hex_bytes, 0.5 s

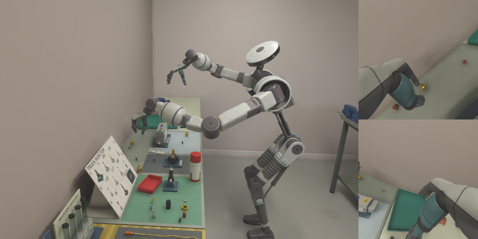R -14 426 2327, 0 100 1, -96 0 29, 119, tips 21 -14 152, 30 130 154, 6 130 155. L -282 716 1934, -1 100 1, 97 1 -25, 17, tips 21 -32 153, 23 -84 154, 8 -54 93. Base. Camera 834, 0 31 95, 100 -2 0

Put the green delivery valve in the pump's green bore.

800800800800800800000800800800800800800800800800494630A208117E8619DA5800800800800800800800800800800800800
